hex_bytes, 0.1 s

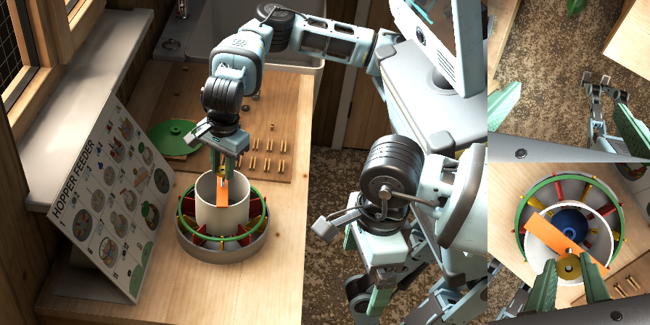R -17 886 957, 0 100 -1, -81 1 58, 27. L 201 685 521, 0 100 0, -15 0 99, 110. Base. Camera 1082, 2 67 74, 100 -4 0

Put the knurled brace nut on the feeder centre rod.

8067F681B800800800FF6800800800800800800000800800800
